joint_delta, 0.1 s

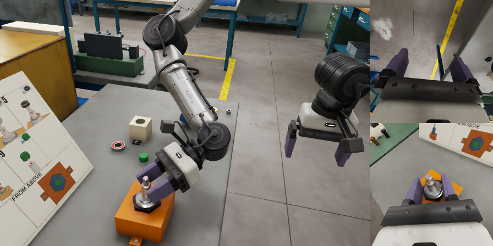R joints 35 36 -72 78 -21 -81 -67, 570 -365 896, 65 -67 -36, -71 -70 0, 42. L joints 46 9 -70 90 46 -98 70, 447 -35 968, 0 0 -100, 0 -100 0, 94. Torso joints 511. Camera 960 -215 1319, -83 -17 -53, -23 97 4

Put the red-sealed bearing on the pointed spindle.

R499503500513501491497500
